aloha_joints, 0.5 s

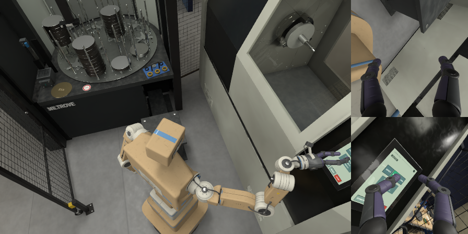R joints 96 63 -21 90 -60 -68 123, 456 -656 1525, 74 -66 12, -54 -47 70, 40, tips 0 -29 146, 0 27 147. L joints -32 8 -16 55 9 31 -142, 147 266 589, 79 -12 -60, 59 40 70, 126, tips 0 75 146, 0 -74 147. Torso joints 536. Base. Camera -286 -458 2433, 39 43 -82, 68 -73 -6
[-0.551, 0.142, -0.271, 0.956, 0.160, 0.542, -2.484, 1.00, 0.000, 0.075, 0.146, 0.000, -0.074, 0.147, 1.678, 1.098, -0.360, 1.562, -1.046, -1.189, 2.143, 0.31, 0.000, -0.029, 0.146, 0.000, 0.027, 0.147, 0.536, 0.000, 0.000, 0.000]

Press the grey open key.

[-0.551, 0.142, -0.271, 0.956, 0.160, 0.542, -2.484, 1.00, 0.000, 0.075, 0.146, 0.000, -0.074, 0.147, 1.629, 1.138, -0.579, 1.429, -0.597, -1.038, 1.922, 0.32, 0.000, -0.029, 0.146, 0.000, 0.028, 0.147, 0.536, 0.000, 0.000, 0.000]
